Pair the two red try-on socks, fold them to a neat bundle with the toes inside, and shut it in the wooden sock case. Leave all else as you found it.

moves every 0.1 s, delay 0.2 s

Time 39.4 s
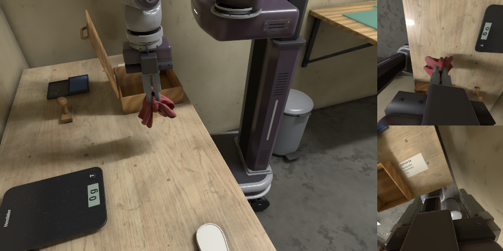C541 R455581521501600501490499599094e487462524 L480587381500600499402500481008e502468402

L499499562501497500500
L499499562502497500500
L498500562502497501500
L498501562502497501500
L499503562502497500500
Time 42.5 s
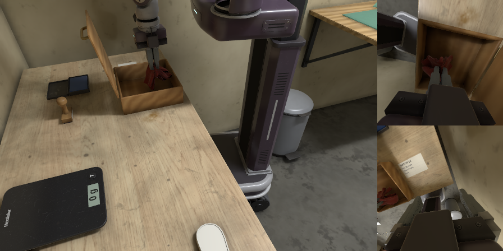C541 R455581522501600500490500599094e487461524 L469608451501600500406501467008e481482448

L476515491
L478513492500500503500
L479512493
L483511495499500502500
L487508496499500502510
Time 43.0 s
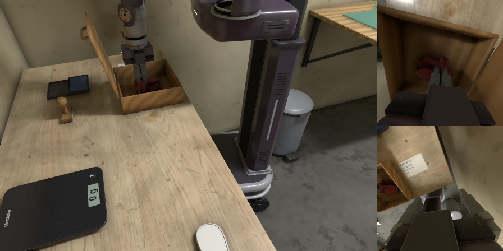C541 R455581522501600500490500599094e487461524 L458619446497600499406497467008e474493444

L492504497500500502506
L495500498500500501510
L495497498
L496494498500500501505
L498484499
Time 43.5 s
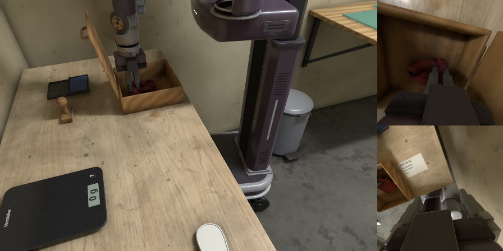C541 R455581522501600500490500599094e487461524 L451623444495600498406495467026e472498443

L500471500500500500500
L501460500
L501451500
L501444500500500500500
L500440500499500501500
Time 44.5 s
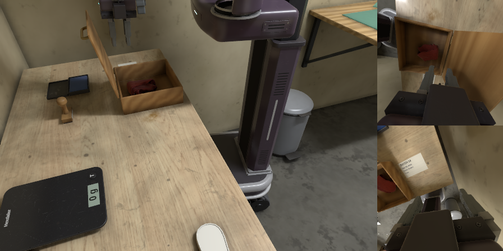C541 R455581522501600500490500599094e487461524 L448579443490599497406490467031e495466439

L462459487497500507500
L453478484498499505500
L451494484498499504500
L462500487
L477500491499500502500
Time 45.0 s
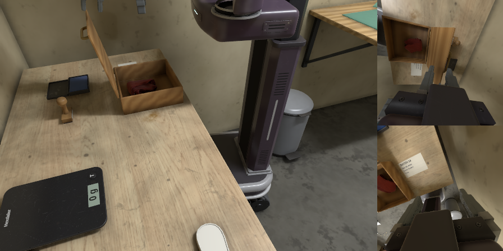C541 R455581522501600500490500599094e487461524 L432555438478597493408477468031e501460436

L490499496
L498499499
hold
hold
L501506499
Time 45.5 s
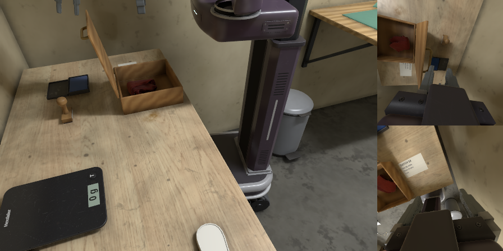C541 R455581522501600500490500599094e487461524 L420555433476597491409474468031e493463435

L502513499500501500500
L503520500
L505523501
L512515503502500495500
L520505506504500490500
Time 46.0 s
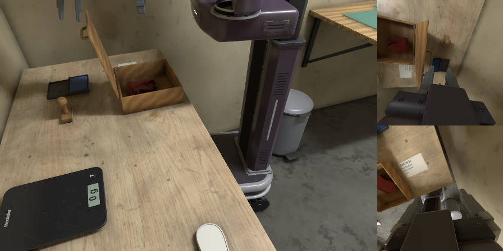C541 R455581522501600500490500599094e487461524 L420561433476597492409475468031e491465435

L524500508504501488500
L524499508504501488500
L521498506504500489500
L517498505503500491500
L510499503502500495500
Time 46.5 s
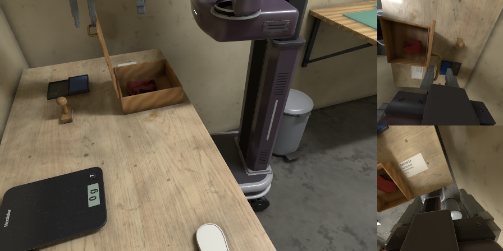C541 R455581522501600500490500599094e487461524 L430565436492600497406491468031e490466435

L503501501
L498504499
L495506498
L497508498
L499510499
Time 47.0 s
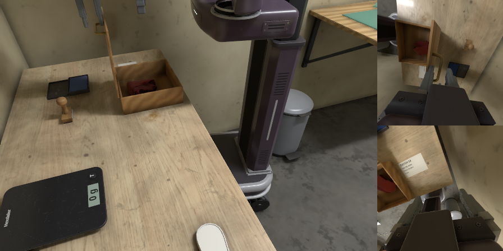C541 R455581522501600500490500599094e487461524 L433566438500600500405500468031e489466435

L501510500
L501510500
L501506500
L501502500
hold
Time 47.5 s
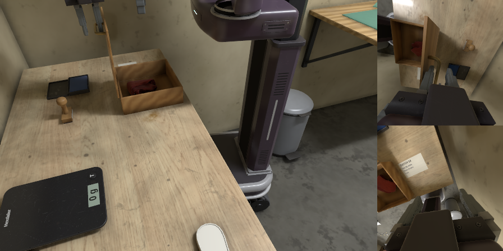C541 R455581522501600500490500599094e487461524 L432571437500600500405500468031e485469435

hold
L504498500500500500482
L506498501500500500477
L505498501
L504499501
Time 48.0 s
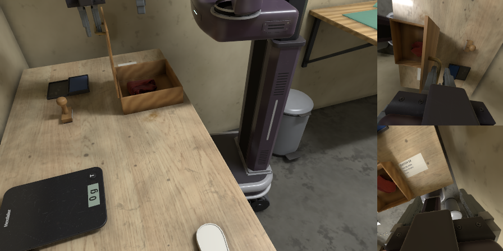C541 R455581522501600500490500599094e487461524 L433572437500600500405500468008e485469435

L504499501
L505499502
L510499503
L518500506
L531502510
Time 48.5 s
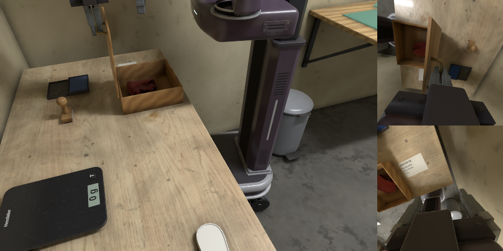C541 R455581522501600500490500599094e487461524 L435571438500600500405500469008e487468435

L542506514
L547512515
L546518515
L544524514500499499500
L540528513
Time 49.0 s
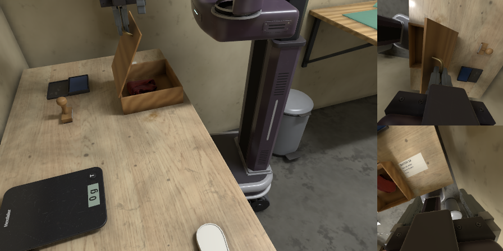C541 R455581522501600500490500599094e487461524 L454575445499600500405499469008e497464438

L536533511
L532537509
L527540507
L521538505
L513531503
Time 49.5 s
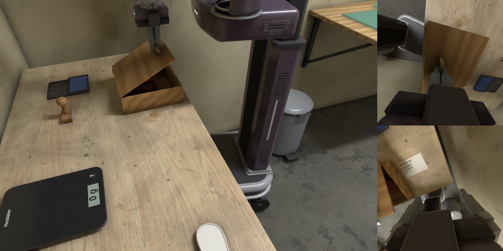C541 R455581522501600500490500599094e487461524 L474593452500600500405499469008e497468444

L508523502500499500500
Re499500500 L505517501e495515505
Re498500500 L504512500e499512502
L502506500e499506502
Le499503500
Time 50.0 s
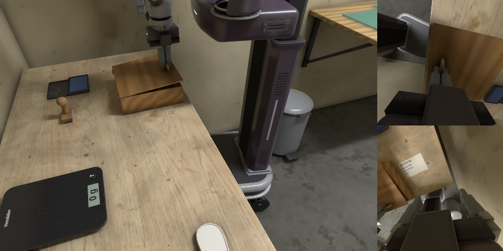C541 R455581522501600500490500599094e487461524 L480607453500600500405500468008e489480450

L501500499
hold
L501500499500500500510
L501499499
L500498500
hold
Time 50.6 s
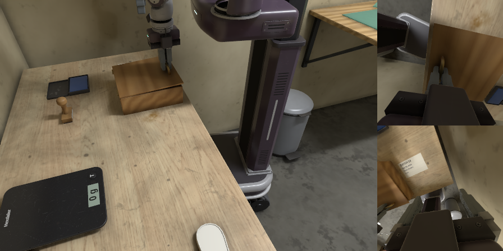C541 R455581522501600500490500599094e486461524 L480608453500600500405500468018e489482450

L501499500500500500514
L501498500
L501494500500500500513
L501483500
L503470500500500500519e523476492
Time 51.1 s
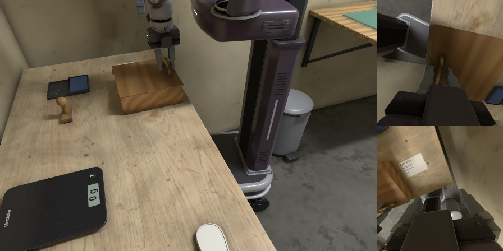C541 R455581522501600500490500599094e487461524 L480607453500600500405500468032e489481450

L506458501e536466487
Re503501500 L509451502500500500506e537462487
L509460503e528469491
Re505502500 L507474502e517480495
L503487501e507491499
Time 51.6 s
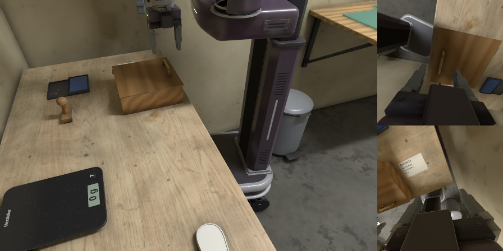C541 R455581522501600500490500599094e486461524 L482590454499600500405499468070e503466445

Le502499500
hold
hold
hold
hold
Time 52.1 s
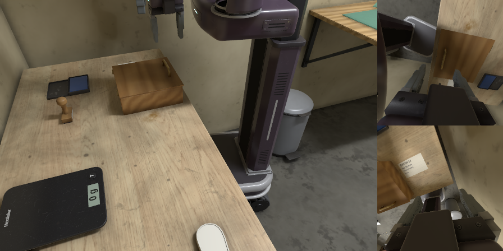C541 R455581522501600500490500599094e488462524 L483583455500600500405500468070e508461444

hold
hold
hold
hold
hold
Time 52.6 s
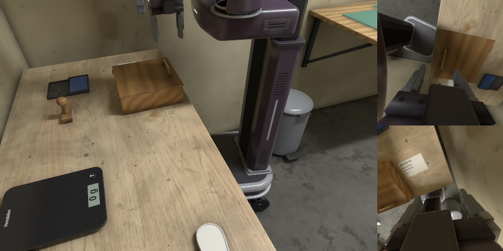C541 R455581522501600500490500599094e488462524 L483583455500600500405500468070e508461444

hold
hold
hold
hold
hold
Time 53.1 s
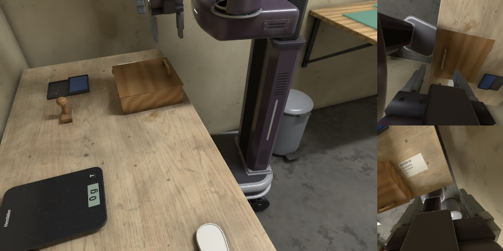C541 R455581522501600500490500599094e488462524 L483583455500600500405500468070e508461444

done
